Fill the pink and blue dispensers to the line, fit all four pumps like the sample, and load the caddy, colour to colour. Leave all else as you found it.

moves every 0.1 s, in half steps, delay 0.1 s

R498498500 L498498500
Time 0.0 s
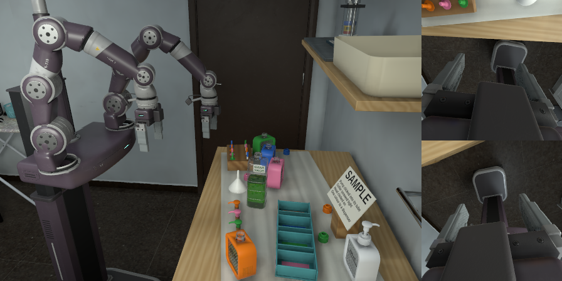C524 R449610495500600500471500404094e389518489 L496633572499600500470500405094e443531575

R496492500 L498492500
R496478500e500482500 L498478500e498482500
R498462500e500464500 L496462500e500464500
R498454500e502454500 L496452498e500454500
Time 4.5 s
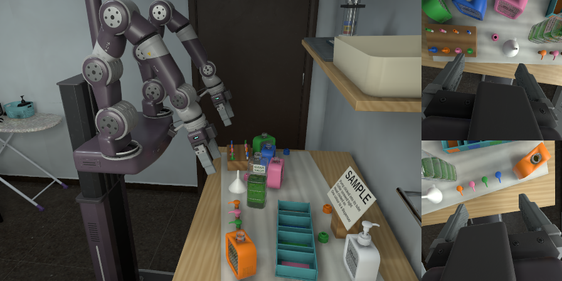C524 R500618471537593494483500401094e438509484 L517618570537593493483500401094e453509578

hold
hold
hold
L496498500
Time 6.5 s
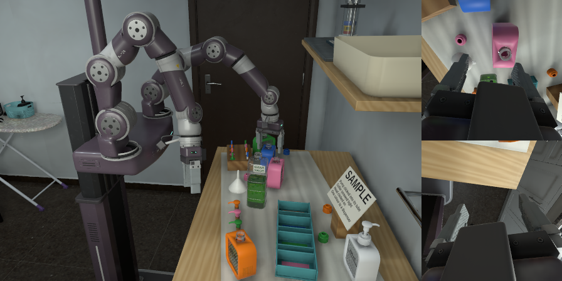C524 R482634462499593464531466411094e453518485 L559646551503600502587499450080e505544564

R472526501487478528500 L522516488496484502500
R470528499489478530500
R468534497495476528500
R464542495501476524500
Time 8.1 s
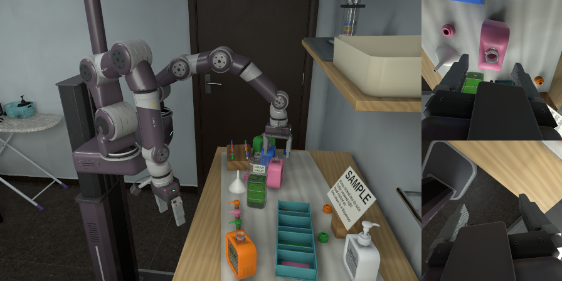C524 R466659462516599503562492422094e446534469 L564650549500600500592500462080e510552563

R498508500527502471500e484526422
R496506500525504471500e476532417 Le502502500
R494506502525504471500
R496504500525504471500
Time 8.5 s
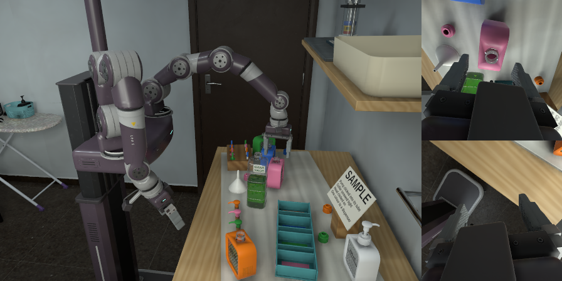C524 R465661461536591520558494419094e442540453 L564650549500600500592500462080e510552563

R496504500525504471500
R496504498525504471500
R496504498523504470500
R496502498523506470500
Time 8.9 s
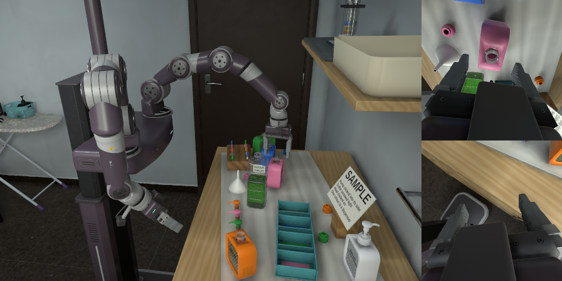C524 R465663461555576534555497417094e433550437 L564650548500600500592500462080e510552563

R496502498523506470500
R494502498523506468500
R494502498523504468500
R494502498521504470500
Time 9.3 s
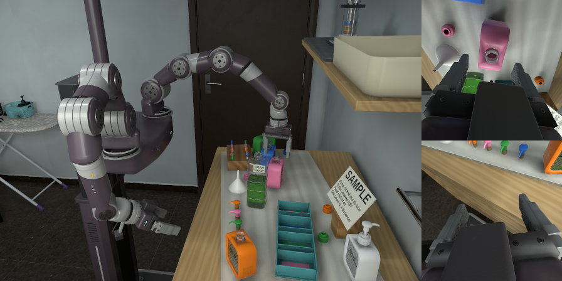C524 R464664460572555542552499414094e421563427 L564650548500600500592500462080e510552563

R496502498512504482500
hold
hold
R498498504
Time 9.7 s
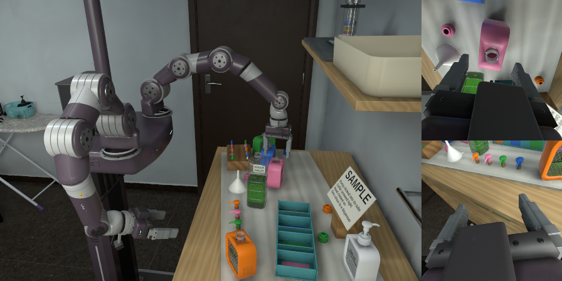C524 R463664459579540545549500413094e415573424 L564650548500600500592500462080e510552563

hold
hold
R498496502 L498496502
L498496504
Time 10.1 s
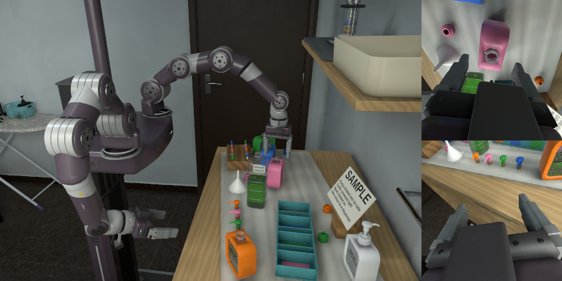C524 R463664460579541545549500413094e415572424 L564650548500600500592500462080e510552563

L498496504
R498498502
hold
hold
L498524504500496500500
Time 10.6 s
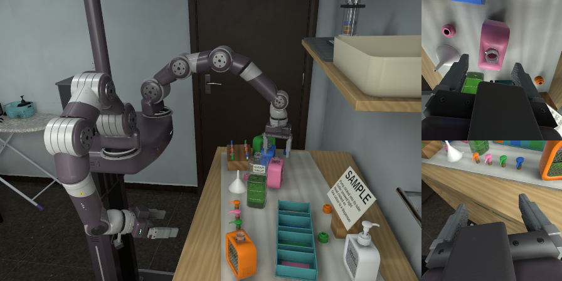C524 R463664460579541545549500413094e415572424 L564650549500600500592500462080e510551563

L498548504500494500500
L500560504
L500554504
L498548502
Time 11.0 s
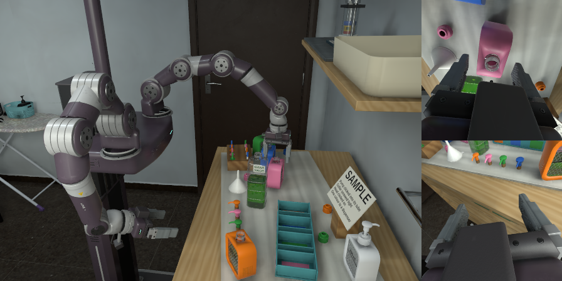C524 R463664460579541545549500413094e415572424 L564658549499600500593501464080e512557563

L496540502
L498530502
L500520502
L498512502
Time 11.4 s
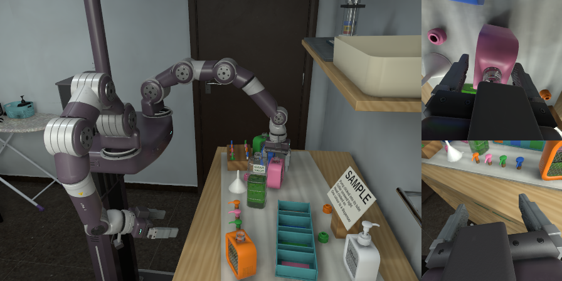C524 R463664460579541545549500413094e415572424 L564667549500600500593500464080e514564562

L498508502
hold
hold
L500498502500500500460
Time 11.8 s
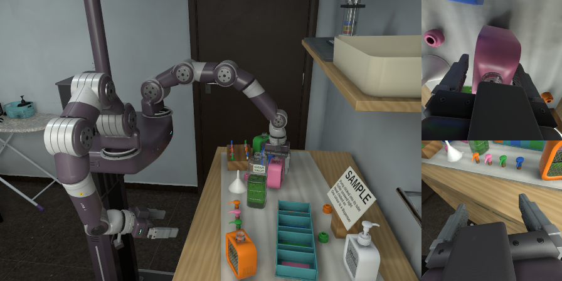C524 R463664460579541545549500413094e415572424 L564669549500600500593500464080e514565562

L498498502500500500460
L498498502500500500460
L498498502498500500490
L500498502498500500490
